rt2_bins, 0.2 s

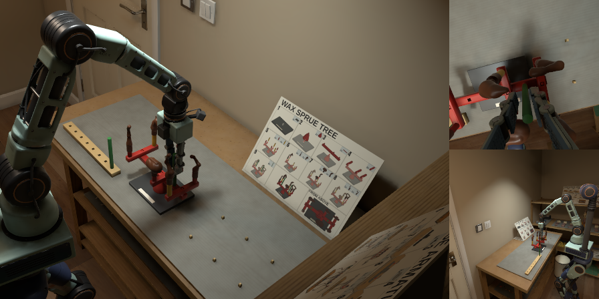R 463 47 175, 0 -1 -100, 17 -99 1, 25. Base. Camera -68 -945 1164, 45 63 -63, 85 -53 8

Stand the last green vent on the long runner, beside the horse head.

0 128 128 128 128 128 128 209 128 128 128
